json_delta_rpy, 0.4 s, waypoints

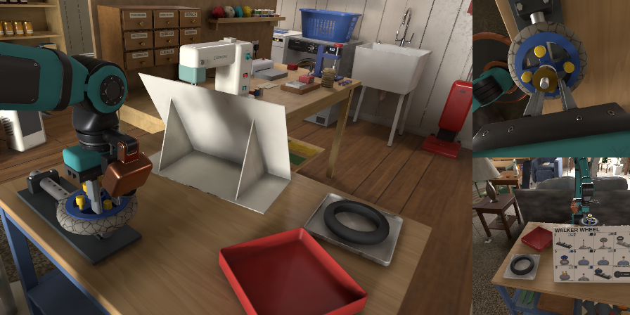R 395 216 110, 0 0 -100, 92 39 0, 29. Camera 337 -352 488, 45 77 -45, 88 -47 7

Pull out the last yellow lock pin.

{"arm": {"position": {"x": -0.4, "y": 0.8, "z": 0.0}, "rotation": {"roll": 0.0, "pitch": 0.0, "yaw": 0.1}, "grip": 0.00}}
